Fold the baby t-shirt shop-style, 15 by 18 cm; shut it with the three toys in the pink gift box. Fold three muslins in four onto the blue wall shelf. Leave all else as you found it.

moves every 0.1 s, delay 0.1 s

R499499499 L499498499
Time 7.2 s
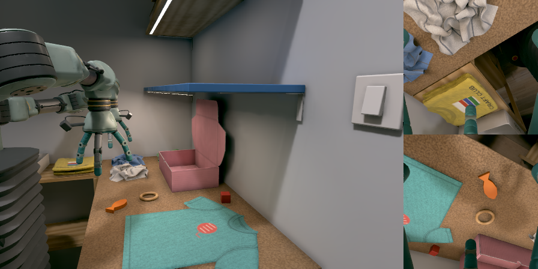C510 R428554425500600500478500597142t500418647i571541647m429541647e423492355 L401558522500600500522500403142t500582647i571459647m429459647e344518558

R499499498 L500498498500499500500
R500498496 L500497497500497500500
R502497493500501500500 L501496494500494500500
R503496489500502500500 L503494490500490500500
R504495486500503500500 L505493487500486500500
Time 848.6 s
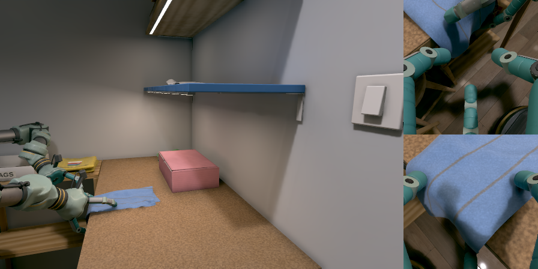C510 R413601445537557573564541435110t500437647i554531647m446531647e384545336 L382597460572558462486459410055t500536647i531482647m469482647e304553542

R499497498t500501500i499500500m502499500
R499496498t500508500i489494500m511494500e500493502
R499496498t500499500i498499500m501500500e500493502
R499496499t500502500e500494501
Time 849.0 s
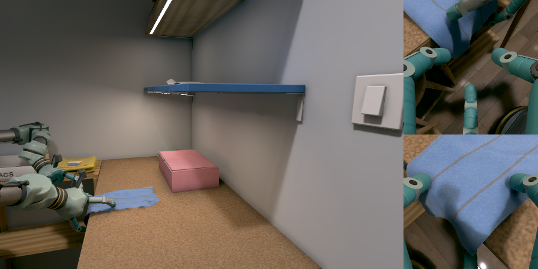C510 R413600445537557573564541435094t500444647i547527647m454527647e383544336 L382597460572558462486459410055t500536647i531482647m469482647e304553542

R499497498t500501500i500500499m499500500e500498501
R499497498t500504500i499500500e500499500
R499496498t500506500i491495500m510494500e500499500
R498496498t500502500i498498500m503499500e500499501
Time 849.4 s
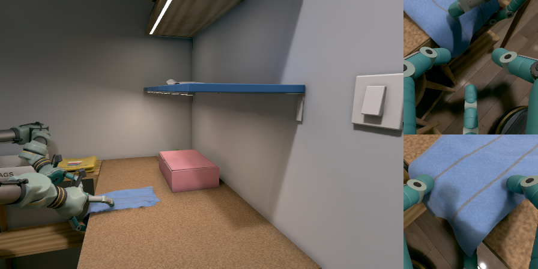C510 R413600444537557573564541435092t500445647i546527647m453527647e383542336 L382597460572558462486459410055t500536647i531482647m469482647e304553542

R498497497t500504500i497498500m503498500e500500501
R497497497i497498500m504498500e500500500
R496496497t500509499i487493498m513493498e500500500
R493496496t500503500i498499500m502499500
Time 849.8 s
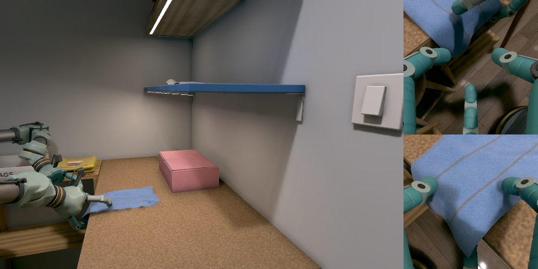C510 R412599444538557573564541435076t500451647i539522646m462522646e383541334 L382597460572558462486459410055t500536647i531482647m469482647e304553542

R492496496t500505500i499500500m500499500
R492496496m497502501
R494496497t500505500i498499500m501499500
R494496497t500504499i493496499m508496499
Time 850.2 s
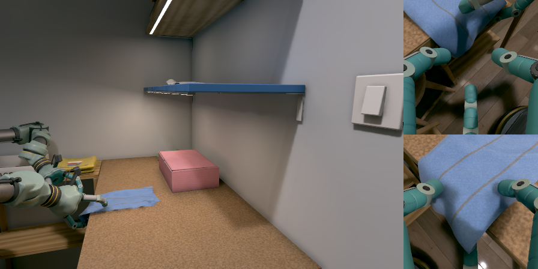C510 R410598442538557573564541435071t500456647i538522646m462522647e383541333 L382597460572558462486459410055t500536647i531482647m469482647e304553542

R495495497t500503500i498498500m503498500
R496495497t500505499i495497499m506497499
R496496497t500512498i488493497m512493497
R496496497t500501500i500500501m501500500
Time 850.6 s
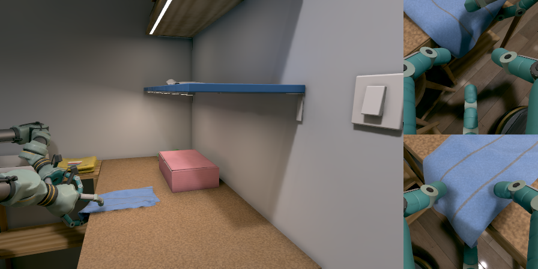C510 R408597441538557573564541435059t500461646i533519646m468519646e382541332 L382597460572558462486459410055t500536647i531482647m469482647e304553542

R496496497t500505500i493496499m507496499
R497496497t500500502i502501502m497501502
R496496497t500503501i498499501m501499501
R496496497t500501500i498499500m501499500
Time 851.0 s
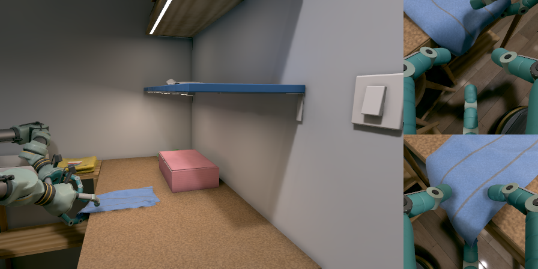C510 R407596440538557573564541435048t500467646i528516646m473516646e382540331 L382597460572558462486459410055t500536647i531482647m469482647e304553542

R495496498t500508498i489494497m511494497
R496497498t500503499i497498499m502499499
R496497497t500508498i491495497m508495497
R497497497t500500501i501501502m499501502
